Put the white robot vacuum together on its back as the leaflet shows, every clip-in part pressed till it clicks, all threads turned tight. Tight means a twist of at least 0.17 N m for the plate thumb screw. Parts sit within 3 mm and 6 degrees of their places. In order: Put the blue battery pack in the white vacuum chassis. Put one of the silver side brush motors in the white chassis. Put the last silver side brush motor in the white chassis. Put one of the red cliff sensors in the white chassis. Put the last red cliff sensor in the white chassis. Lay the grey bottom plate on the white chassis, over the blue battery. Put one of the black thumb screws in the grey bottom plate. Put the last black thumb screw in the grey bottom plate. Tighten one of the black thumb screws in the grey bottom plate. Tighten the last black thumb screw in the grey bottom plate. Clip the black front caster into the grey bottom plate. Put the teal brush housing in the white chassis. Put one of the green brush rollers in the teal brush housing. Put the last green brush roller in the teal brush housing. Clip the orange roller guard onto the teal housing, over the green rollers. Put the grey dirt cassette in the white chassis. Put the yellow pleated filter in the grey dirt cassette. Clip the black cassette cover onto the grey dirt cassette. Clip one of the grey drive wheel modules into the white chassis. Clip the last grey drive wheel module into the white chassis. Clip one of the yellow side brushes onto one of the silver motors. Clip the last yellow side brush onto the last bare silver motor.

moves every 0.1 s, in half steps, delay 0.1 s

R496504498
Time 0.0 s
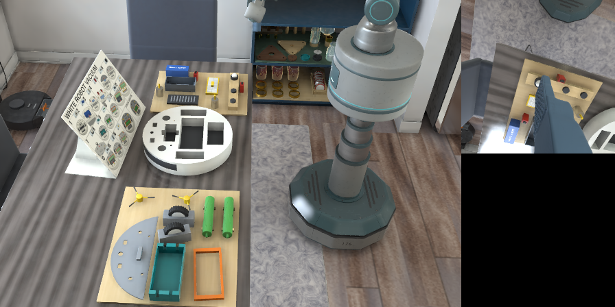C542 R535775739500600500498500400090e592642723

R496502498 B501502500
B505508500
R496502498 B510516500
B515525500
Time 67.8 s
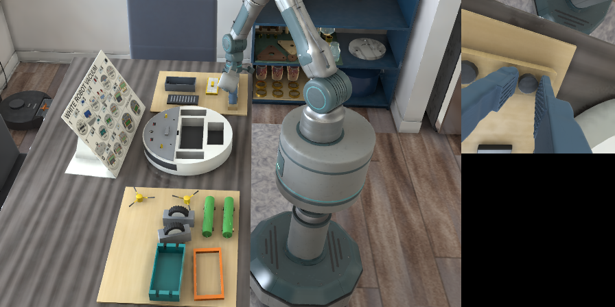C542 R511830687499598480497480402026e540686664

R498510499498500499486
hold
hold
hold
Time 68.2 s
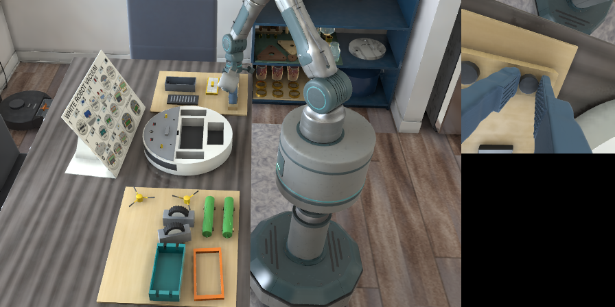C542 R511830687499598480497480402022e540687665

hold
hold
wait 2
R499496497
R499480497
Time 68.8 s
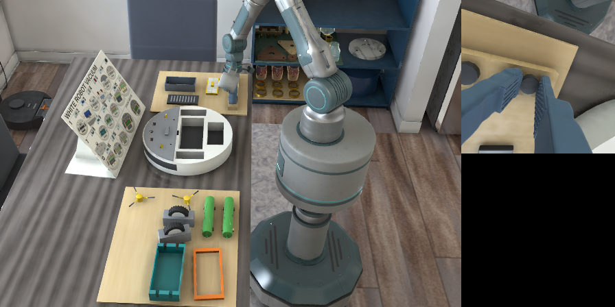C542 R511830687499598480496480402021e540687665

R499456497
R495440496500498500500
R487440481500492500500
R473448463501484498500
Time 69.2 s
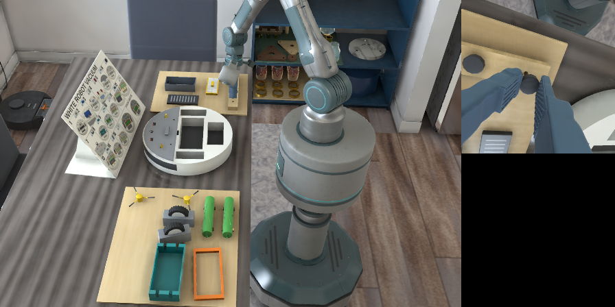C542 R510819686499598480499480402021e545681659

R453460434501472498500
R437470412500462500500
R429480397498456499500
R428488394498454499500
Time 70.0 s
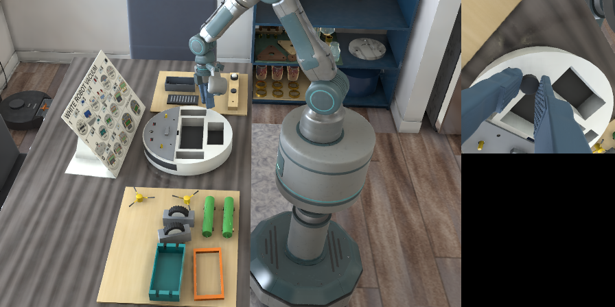C542 R485810648511598484552481417021e533679636

R424496392499454502500
R424496392499452502500
R424498392497452501500
R423500394498454499500
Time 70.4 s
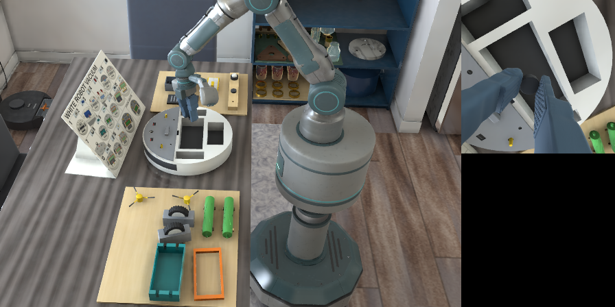C542 R472809629515598488574481435021e526681627

R427508400498456499500
R435516411499460502500
R454524437499472502500
R472526465499484502500
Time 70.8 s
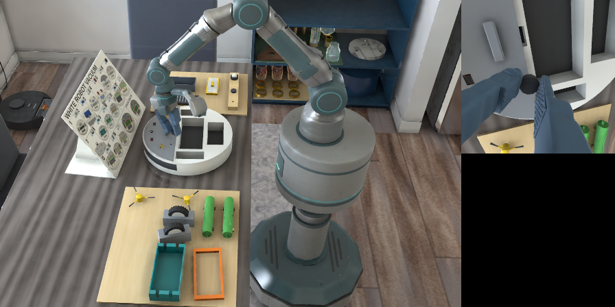C542 R458811609518598493590481461021e515689614

R486520487
hold
hold
hold
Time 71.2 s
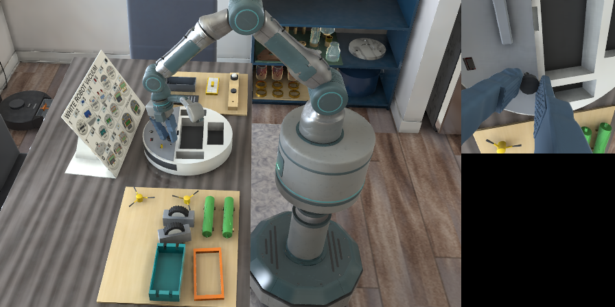C542 R457813607518598493591481463021e514691613

hold
R497508501498500499500
R497516501
R497520501
R496520500
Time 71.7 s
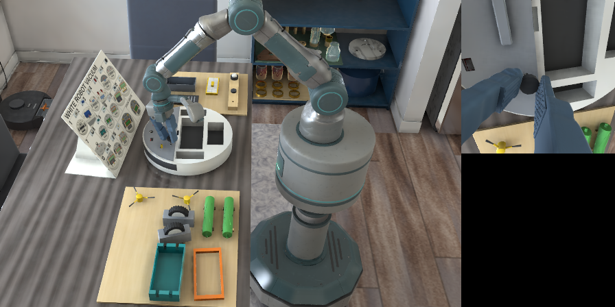C542 R457815608518598493591480464021e513692614

R497514501
R497510501
R498506499
R498506499
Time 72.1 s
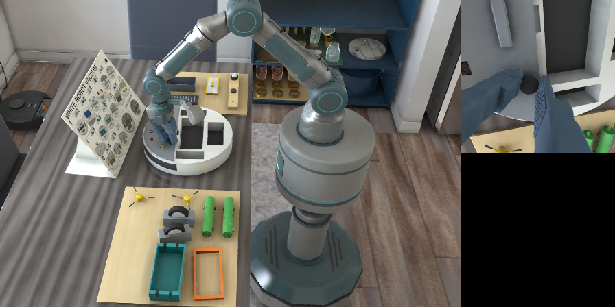C542 R457817608518598493591481463021e512693614

R498510499
R497516501
R497514501
hold
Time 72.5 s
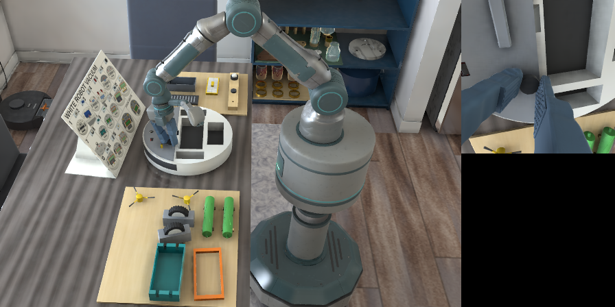C542 R457819608518598493591480463021e511694614

hold
R496504498500526500500
R494504495500558500500
R492504494500588500500
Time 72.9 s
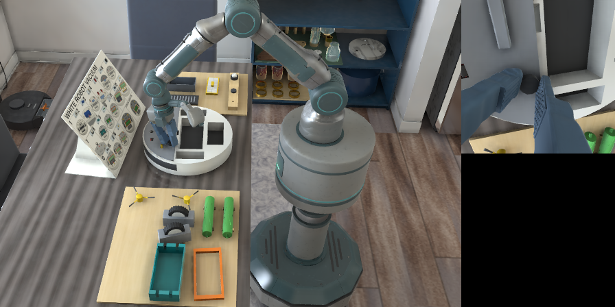C542 R457819607517598490586480453022e511693615

R488504492500606500500
R487504494500614500500
R486504496500616500500
R485504500500616500500
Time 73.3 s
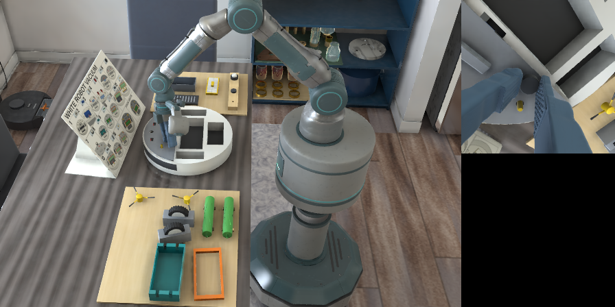C542 R455819606506598481533480408021e514690617

R486504502500616500500
R487504505501616498500
R489504506501616498500
R490504508501612498500
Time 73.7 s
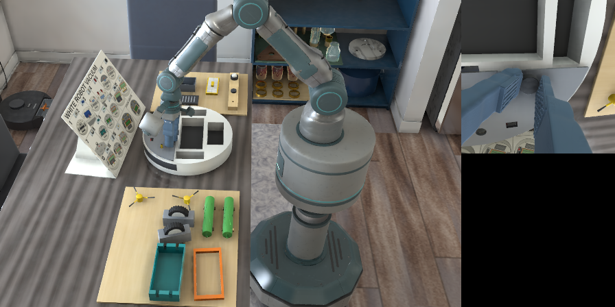C542 R453819606492598481465480409021e517688617

R491504509500608500500
R493504510500600500500
R496504509501594498500
R498504510501590498500
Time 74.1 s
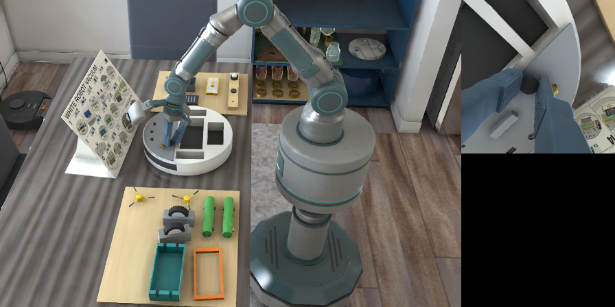C542 R451819608481598491411479459021e520685614

R498504510501590498500
R500504509500590500500
R502504510500592500500
R503504508499596497500
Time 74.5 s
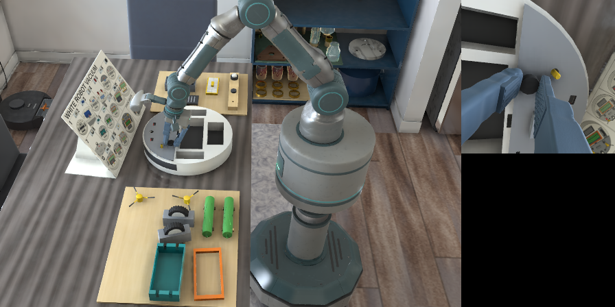C542 R451819610480598505406479527021e521685610

R505504509499594497500
R504504506501584498500
R503504503501566498510
R501504503500536500509
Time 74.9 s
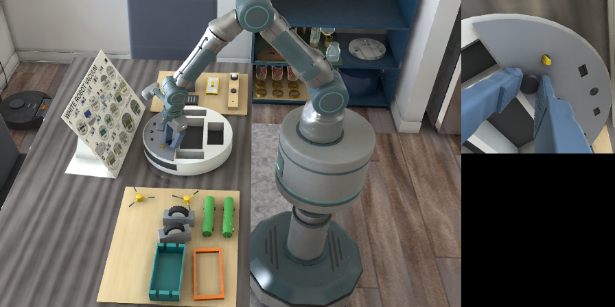C542 R452819611487598515439480577021e519687608

hold
hold
hold
R497500501
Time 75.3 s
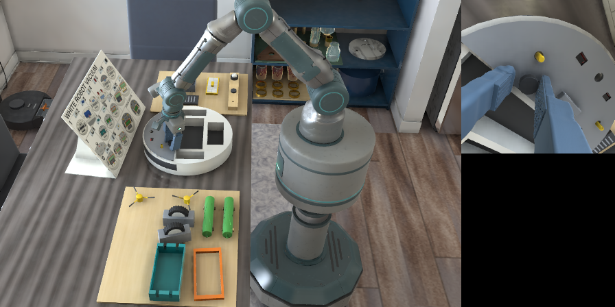C542 R453819612488598517447480582031e519687608

R495498502
hold
hold
hold
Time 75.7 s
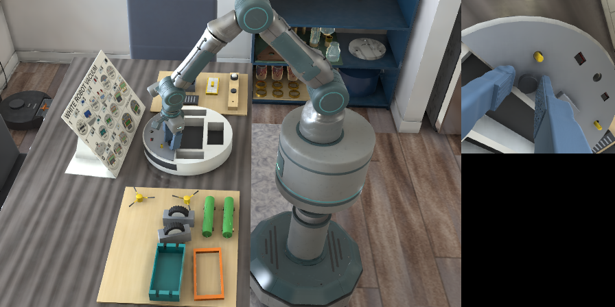C542 R452818612488598516447480582031e519687608

R497488501
R498474504500498500500
R507464519500486500500
R520466538500470500500
R539474569500448500500
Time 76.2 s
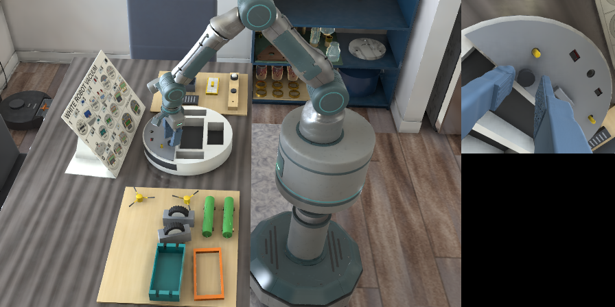C542 R453814613488598516444480580031e522684609

R553486591500430500500
R557500597500426500500
R551506590500430500500
R548510582501434498500
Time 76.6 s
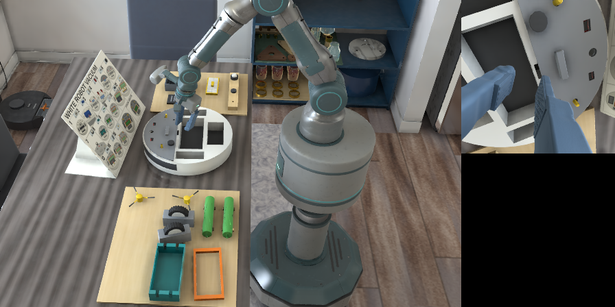C542 R463810629482598509416479550031e532676619

R547512579501436498500
R546512576500438500500
R547512579500436500500
R549510580502434501500
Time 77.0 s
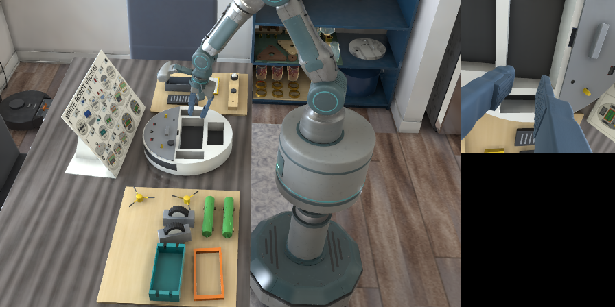C542 R474812647479598499402479503031e538674632

R550512583502432501500
R556514590501426498500
R561514601501418498500
R565514607501414498500
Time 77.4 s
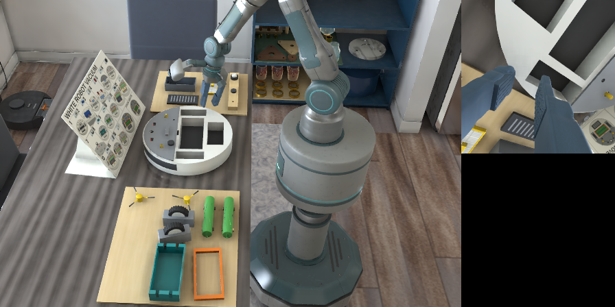C542 R486814665482598490413479456031e542676644

R569514609500414500500
R570518607501414498500
R570520607503414499500
R566526601503418499500
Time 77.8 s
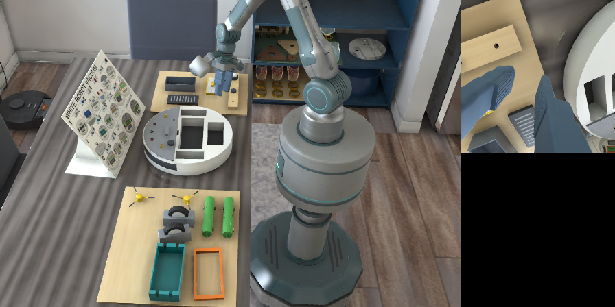C542 R500816687489598481453478414031e544681659

R559530591501428498500
R540534565502450496500
R521532536503472497500
R505520513503488497500
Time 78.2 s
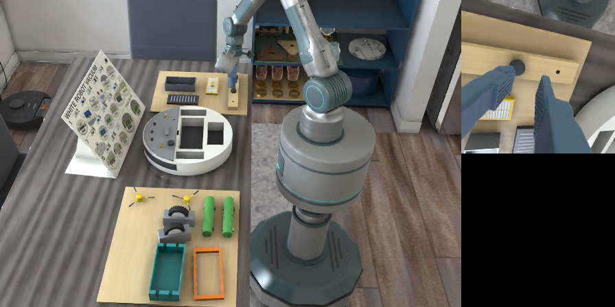C542 R511822703498598478493478403031e545687669

R501510503
hold
R498502499
hold
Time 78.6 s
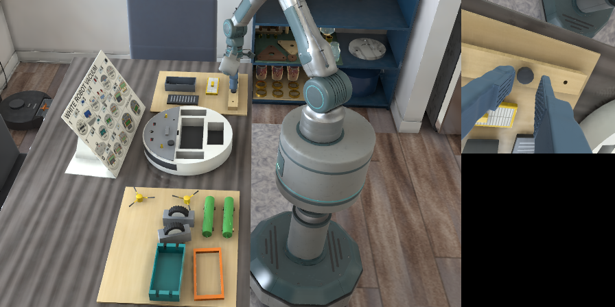C542 R511824704499598479496479402031e544688670

hold
hold
hold
R499502497
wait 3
R498512499
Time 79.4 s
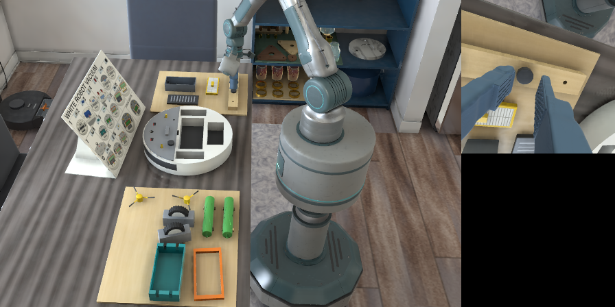C542 R512823704499598480496479402031e544688670

R498524499
R498530499500498500500
R497526501500498500496
R497520501
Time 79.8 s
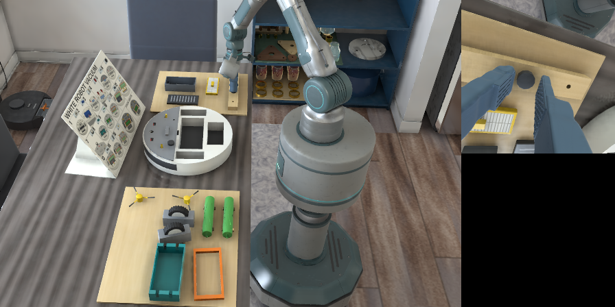C542 R512828704500598479497479402031e543690672

R499516502
R499512502
R497510501
R497510501
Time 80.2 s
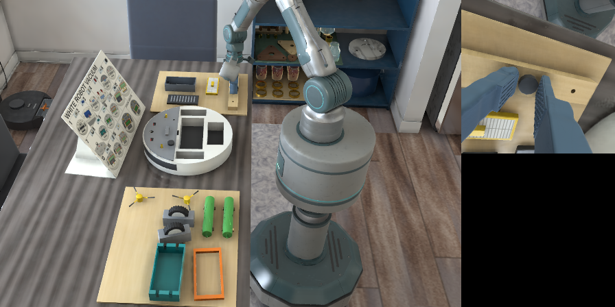C542 R512830704499598479497479402026e542692673

R498510499500500500486
hold
R497506497
hold
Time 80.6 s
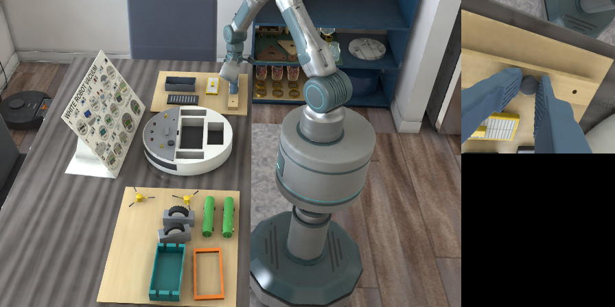C542 R512830704499598480497480402022e542692673

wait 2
R497494497
R497480497
R498456499
R497440497
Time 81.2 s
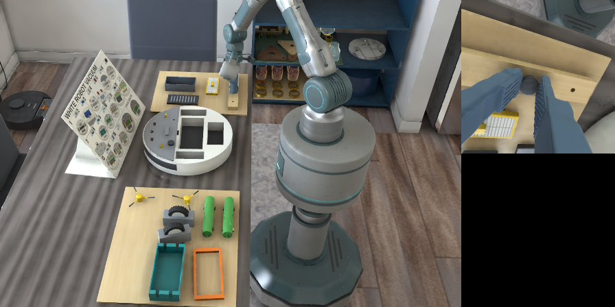C542 R512828704499598480497480402022e544689671

R485438484500498500500
R468446465500496500500
R443460438501492498500
R425470419500488500500
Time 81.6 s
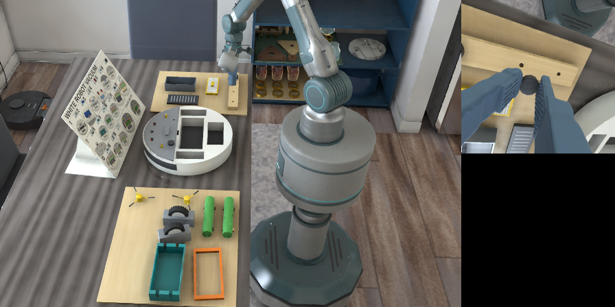C542 R509817701499598480498480402022e545684665

R414480405498484499500
R412486404497484501500
R410492403497486501500
R410494403499486502500
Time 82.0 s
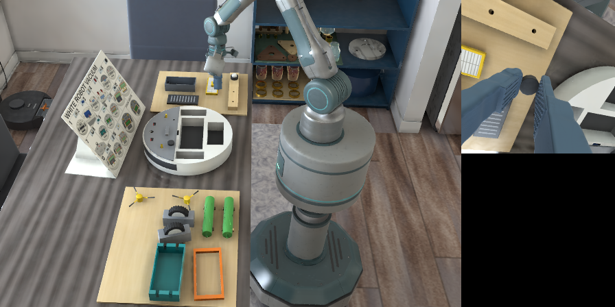C542 R491811682502598480509480402022e537682652

R410496403499486502500
R408496403499484502500
R408496403497484501500
R410498403497486501500
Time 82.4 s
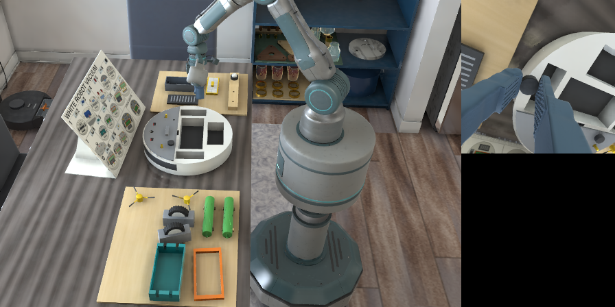C542 R476810665504598481518481403022e530683645

R415506408497488501500
R423514418499488502500
R444520441499490502500
R465524466
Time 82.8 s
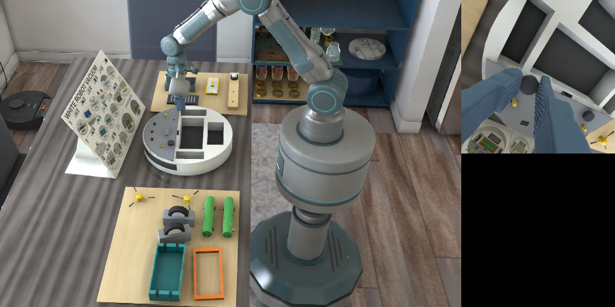C542 R459810646506598481527480406022e520688636

R484518486
hold
R496502500500500500500
hold
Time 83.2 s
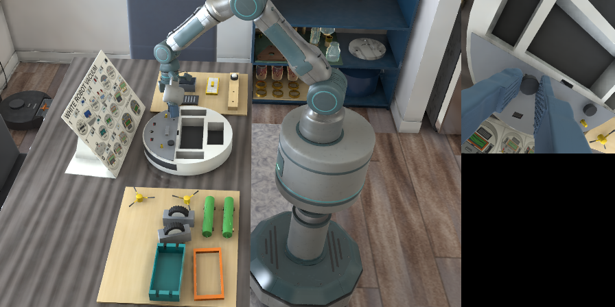C542 R455813642506598481529480406022e517690635

hold
R496510498
R496518498
R496524498
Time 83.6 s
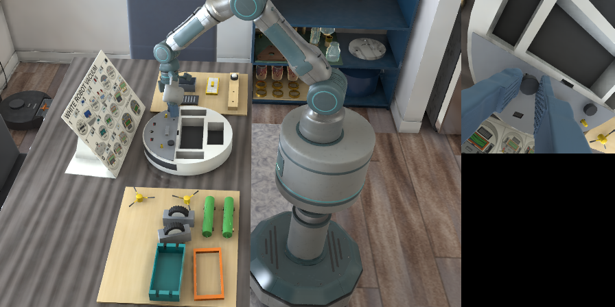C542 R455814642506598481529480406022e516691635

R496524500
R497524501
R498520499
R498514499
